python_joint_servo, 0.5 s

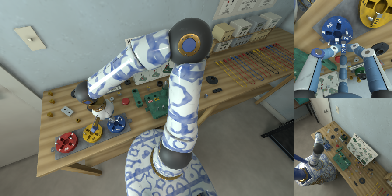R joints 33 27 87 129 -44 57 53, 339 192 110, 14 -8 -99, 88 46 9, 17, tips 0 -12 147, 12 8 147, -20 11 146. Torso joints 522. Base. Head -22 55. Camera 7 124 675, 53 -21 -82, -37 -93 0
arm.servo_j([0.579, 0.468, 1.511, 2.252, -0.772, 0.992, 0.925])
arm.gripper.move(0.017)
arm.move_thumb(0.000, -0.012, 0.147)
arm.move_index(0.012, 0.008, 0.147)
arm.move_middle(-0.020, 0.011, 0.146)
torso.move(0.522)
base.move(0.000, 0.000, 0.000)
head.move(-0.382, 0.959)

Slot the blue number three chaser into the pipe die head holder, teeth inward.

arm.servo_j([0.443, 0.429, 1.396, 2.304, -0.745, 0.920, 1.176])
arm.gripper.move(0.002)
arm.move_thumb(0.000, -0.006, 0.145)
arm.move_index(0.005, -0.001, 0.143)
arm.move_middle(-0.020, 0.012, 0.147)
